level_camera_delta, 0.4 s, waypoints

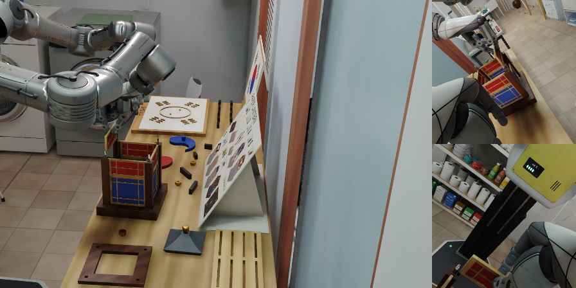R -262 616 1429, -11 99 2, -99 -11 11, 0, tips 17 42 134, 18 59 135, 7 48 68, -11 45 60. L -224 640 1672, 0 100 0, -9 0 100, 17, tips 15 -27 134, 16 -75 136, 7 -46 80, -11 -44 71. Base. Camera 842, 2 41 91, 100 -4 0

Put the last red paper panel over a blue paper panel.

R500514500500501500500t501510497i502490496m500500500r500499501 L500500500500500500501t500500500i500500500m500500500r500500499 B500500500
